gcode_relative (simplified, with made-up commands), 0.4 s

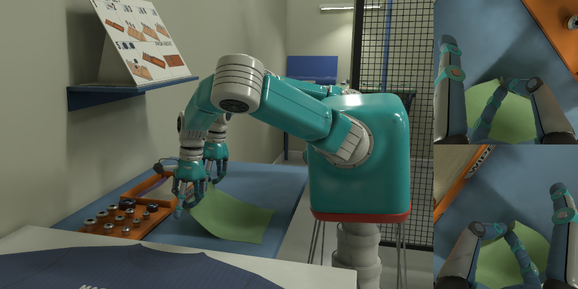R 433 85 79, 9 0 -100, -100 -3 -9, 0, tips 0 -7 121, 75 0 122, 0 6 120, -75 0 122. L 426 299 79, 9 0 -100, 99 5 9, 0, tips 0 7 121, 81 0 120, 0 -6 120, -76 0 122. Base. Camera -11 1328 488, 32 -92 -22, -95 -32 -1

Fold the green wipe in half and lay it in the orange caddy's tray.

T1 G91 G1 X1.6 Y-9.0 Z32.3 A0.2 B-5.0 C0.0 S0.0
T2 G91 G1 X1.7 Y-7.9 Z32.1 A0.6 B-4.6 C-0.1 S0.5
